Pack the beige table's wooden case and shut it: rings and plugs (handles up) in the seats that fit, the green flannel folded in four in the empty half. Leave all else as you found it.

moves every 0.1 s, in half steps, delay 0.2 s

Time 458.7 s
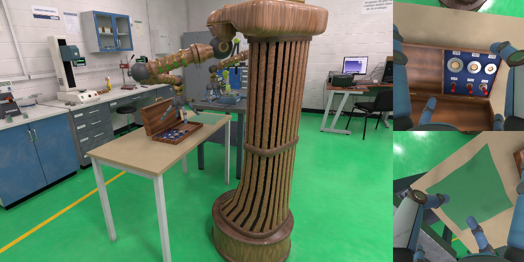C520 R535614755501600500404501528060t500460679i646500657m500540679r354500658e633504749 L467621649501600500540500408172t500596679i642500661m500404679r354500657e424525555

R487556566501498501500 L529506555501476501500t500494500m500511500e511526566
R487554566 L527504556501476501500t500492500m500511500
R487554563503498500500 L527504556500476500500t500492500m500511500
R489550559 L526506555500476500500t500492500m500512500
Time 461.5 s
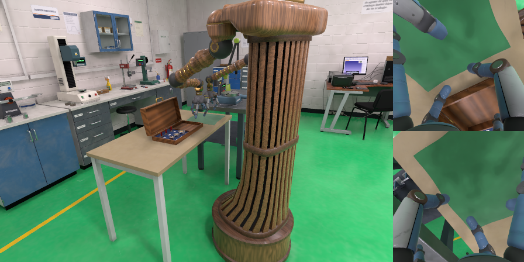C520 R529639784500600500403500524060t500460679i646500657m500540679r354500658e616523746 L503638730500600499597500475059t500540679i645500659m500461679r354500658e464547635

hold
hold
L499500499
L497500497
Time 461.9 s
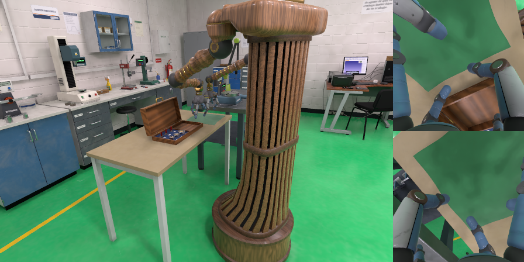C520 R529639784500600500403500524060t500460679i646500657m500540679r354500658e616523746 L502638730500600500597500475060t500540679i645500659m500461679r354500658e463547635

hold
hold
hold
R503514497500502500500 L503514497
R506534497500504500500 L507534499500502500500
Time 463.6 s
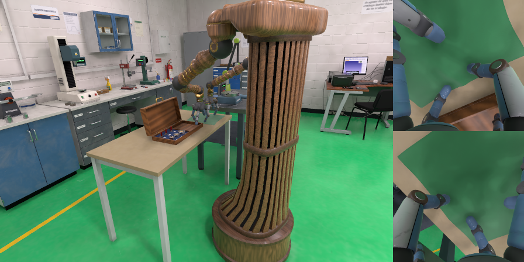C520 R530653784500600500404500527055t500463678i646500657m500538678r354500658e613532743 L504653731500600500596500473055t500537679i644500659m500462679r354500658e469553636

Rt500504500m500496500 Lt500495500m500504500
Rt500505500m500495500 Lt500495500m500504500
Rt500505500m500495500 Lt500495500m500504500
Lt500496500m500504500
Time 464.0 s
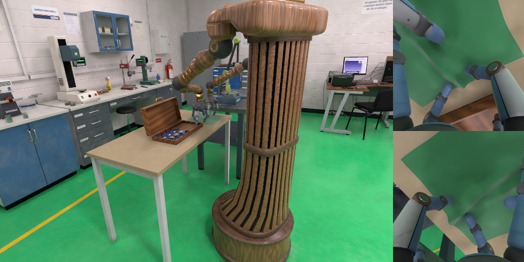C520 R530653784500600500404500527045t500468679i646500657m500534679r354500658e612532743 L504653731500600500596500473044t500531679i644500659m500467678r354500658e469553636

Rt500504500m500496500 Lt500496500m500504500
Rt500504500m499496500 Lt500496500m500504500
Rt500504501m499496501 Lt500496500m500504500
Rt500503501m499496501 Lt500496500m500504500
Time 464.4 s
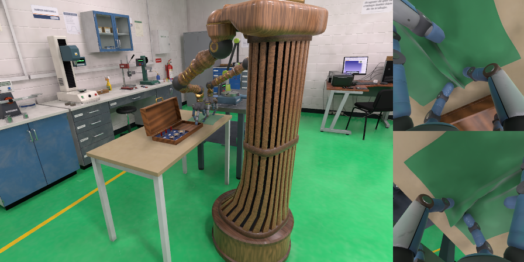C520 R530653784500600500404500527034t500474678i646500657m501528678r354500658e612532743 L504653731500600500596499473034t500526679i644500659m500472678r354500658e469553636

Rt500504501m500496501 Lt500496500m499504500
Rt500505500m500495500 Lt500496500m499504500
Rt500505500m500495500 Lt500496500m499504500
Rt500505500m499495500 Lt500496500m500504500
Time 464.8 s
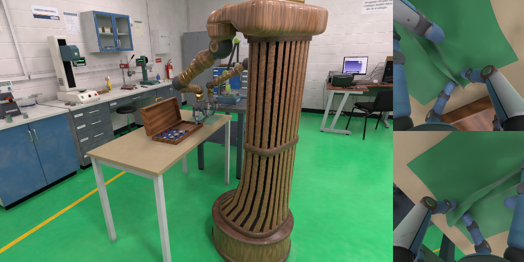C520 R530653784500600500404500527023t500480679i646500657m500523679r354500658e613532743 L504653731500600500596500473024t500520679i644500659m501477678r354500658e469553636

Rt500504500m499496500 Lt500496500m500504500
Rt500504500m499496500 Lt500496500m500504500
Rt500504501m499496501 Lt500496500m499504500
Rt500503501m499496501 Lt500496500m499504500
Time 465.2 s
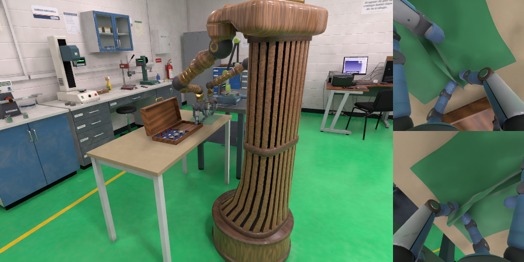C520 R530653784500600500404500527009t500487678i646500657m501516678r354500658e613532743 L504653731500600500596500473014t500515678i644500659m501481678r354500658e469553636

Rt500504501m499496501 Lt500496500m499504500
Rt500505500m499495500 Lt500496500m500504500
Rt500506501m500494500 Lt500496500m500504500
Rt500505497i499500501m500493496 Lt500496500m499505500
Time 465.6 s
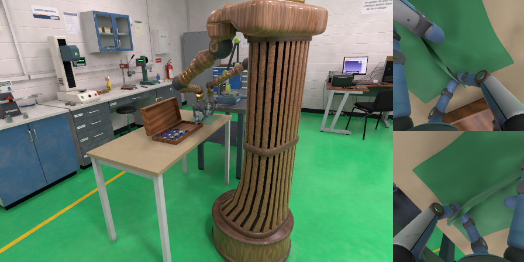C520 R530653784500600500404500527000t500492679i646500657m500512679r354500658e613532743 L504653731500600500596500473005t500510678i644500659m500486679r354500658e469553636

Rt500512492i494500506m500483490r503500503 Lt500495500m499505500
Rt500518489i493500506m500474484r507500506 L499502499t500494500m499502499
Rt500519490i492500506r508500506 Lt500492496i500500499m499511495r502500501
Ri492500506m500474485r508500506 Lt500486491i497500503m499520488r507500506
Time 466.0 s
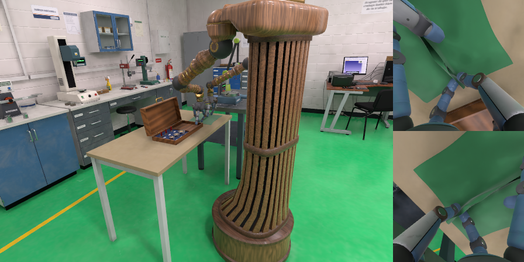C520 R530652784500600500404500527000t500493680i645500659m500511680r355500658e613531743 L504652731500600500596500473001t500508680i644500659m501488680r354500658e469553636

Rt500519489i492500506m500474484r508500506 Lt500483488i493500506m499527483r508500506
Ri492500505r508500505 Li492500506m499526484r508500506
Ri492500505r508500505 Lt500482489i491500507r508500506
Ri492500505r508500505 Li493500505r508500505
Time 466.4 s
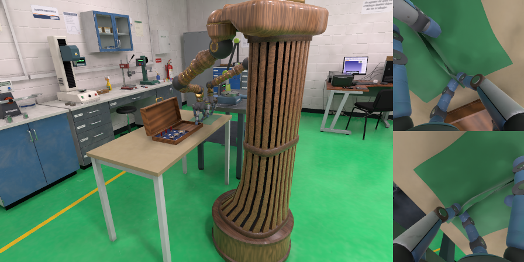C520 R530652784500600500404500527000t500493681i635500666m500511681r364500666e613531743 L504652731500600500596500473000t500507680i641500662m501488680r360500662e469553636

Ri492500505r508500505 L500504497i493500504r508500505
Ri491500505r509500505 Li496500502r508500505
R500508497 Li495500503r508500505
Rr505500502 Li493500504r508500505
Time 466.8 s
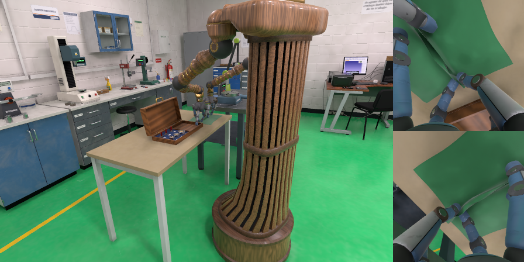C520 R530652784500600500404500527000t500493681i625500673m500511681r374500672e613531743 L504652731500600500596500473000t500508680i630500670m500488680r370500669e469553636

Ri496500501r504500502 Li493500504r509500504
Ri497500501r504500502 L500506497r508500504
Ri497500501 Li496500502
hold
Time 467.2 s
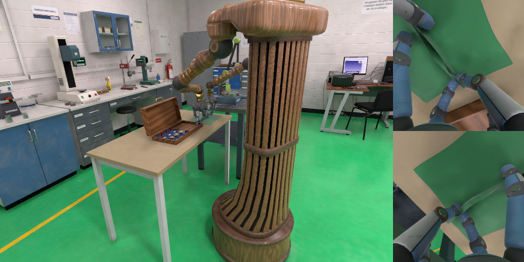C520 R530652784500600500404500527000t500493681i618500676m500511681r382500676e613531743 L504652731500600500596500473000t500507680i623500674m500488680r379500674e469553636

R500510497 Li497500501
hold
Li498500501
Li497500501
L500508497
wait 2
R500508497 L500504497
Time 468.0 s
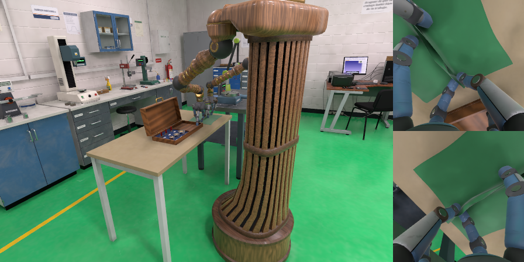C520 R530652784500600500404500527000t500493681i615500677m500511681r384500677e612532743 L504652731500600499596500473000t500507680i615500677m500488680r381500676e470552637

R502492496 L500488497
R502472496 L500470497
R500456497 L500456497t500484491m500522487
R502454496 L502456496t500488494m500516492r502500501
R500472494 L502472496t500490494m500514493
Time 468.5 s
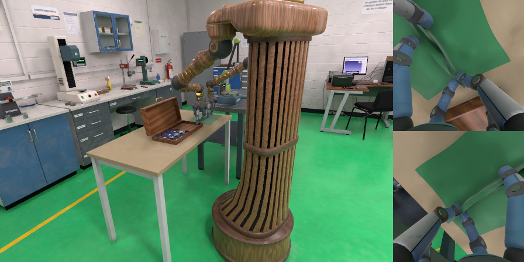C520 R530649784500600500404500527000t500493681i615500677m500511681r384500677e614530744 L503649731500600500596500473000t500508680i615500677m500488680r384500677e468552636

hold
R499498499 L499500499500500500500t500489494
hold
hold
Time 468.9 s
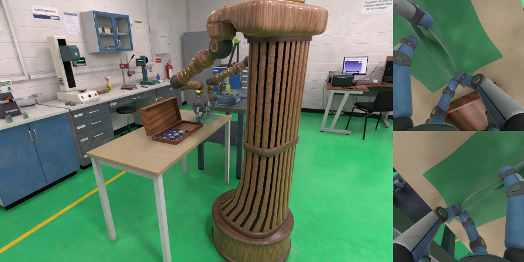C520 R530644784500600500404500527000t500493681i615500677m500511681r384500677e616527745 L504644731500600500596500473000t500509681i615500677m500489680r385500677e466550636

hold
L500498494
hold
R499496496
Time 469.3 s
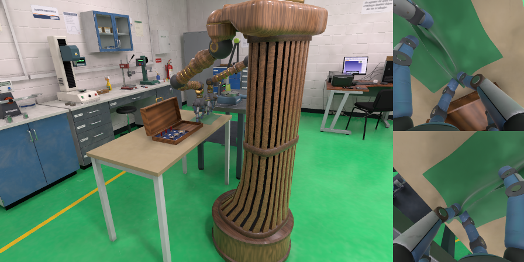C520 R530644784500600500404500527000t500493681i615500677m500511681r384500677e616527745 L504644731500600500596500473000t500508681i615500677m500488681r385500677e466550636

hold
R500498497
hold
hold
hold
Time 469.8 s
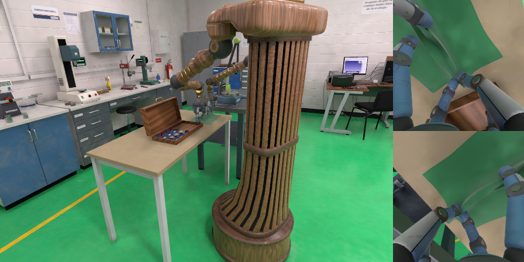C520 R530644784500600500404500527000t500493681i615500677m500511681r384500677e616527745 L504644731500600500596500473000t500508681i615500677m500488681r385500677e466550635

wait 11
R500474497e493484504 L499474496e495484507
R497448497 L497448497e487472506
R487428504 L487428504t500488493m500515491e484466509
R477424507 L477424510t500487493m500517490e485464511
R462426515500502500500 L461428519500502500500t500485492m500519489
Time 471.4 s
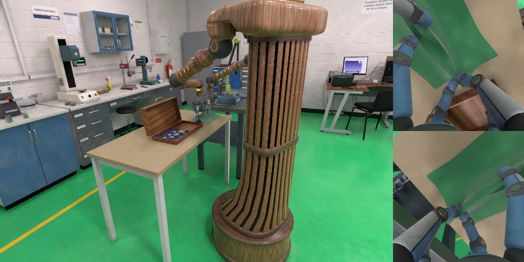C520 R530639784500600500404500527000t500493681i615500677m500511681r384500677e617522746 L503638731500600500596500473000t500508681i615500677m500488681r385500677e464547635

R452434525 L448438526t500484491m500521487
R444442527 L441444530t500485492m500519489
R442448528500502500500 L441448530500502500500t500489494m500514492
R451458523e427490485 L451456523e502466520
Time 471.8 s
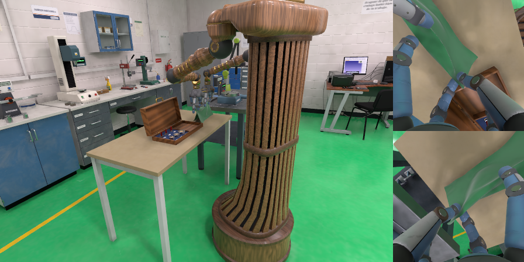C520 R522623788500600500404500528000t500493681i615500677m500511681r384500677e612515747 L495623735500600500596500472000t500508681i615500677m500488681r385500677e460539637

R465468515 L464466517m500515491
R481480506 L483482508m500515492
R499494499 L499496499
R520506487 L520508487
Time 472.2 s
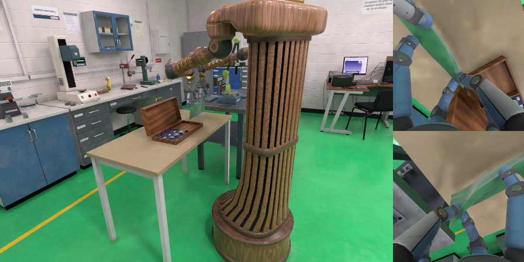C520 R511614794500600499404500529000t500493681i615500677m500511681r384500677e600512745 L484614741500600500596500471000t500508681i615500677m500488681r385500677e459532639

R541518476 L538518476
R557524467503500503500 L555526466501500504500
R568526459504500507500e582506512 L568528459503500506500e503522492
R571526457505500509500e590502510 L573526458504500507500e505520493
